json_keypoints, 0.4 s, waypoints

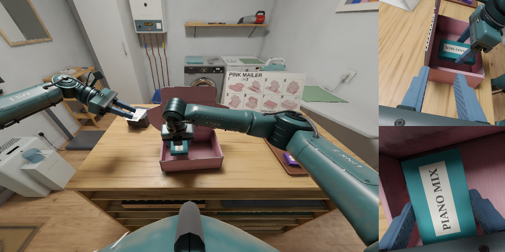R 472 44 84, 26 2 -96, 7 -100 0, 69. L 524 227 209, 4 -85 -52, -100 -5 0, 34. Base. Head 0 40. Camera 114 0 485, 77 0 -64, 0 -100 0
{"right": {"points": [440.5, 42.0, 199.3, 468.9, 88.4, 83.4, 475.0, -0.6, 83.6]}, "left": {"points": [518.9, 328.9, 271.5, 497.2, 225.4, 208.9, 550.7, 228.2, 208.7]}, "base": [0.0, 0.0, 0.000], "head": [0.001, 0.698]}

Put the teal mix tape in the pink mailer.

{"right": {"points": [444.7, 41.1, 138.6, 473.5, 82.9, 22.8, 478.9, 3.7, 22.8]}, "left": {"points": [519.2, 329.0, 271.4, 497.5, 225.4, 208.9, 550.9, 228.2, 208.6]}, "base": [0.2, 0.0, 0.000]}
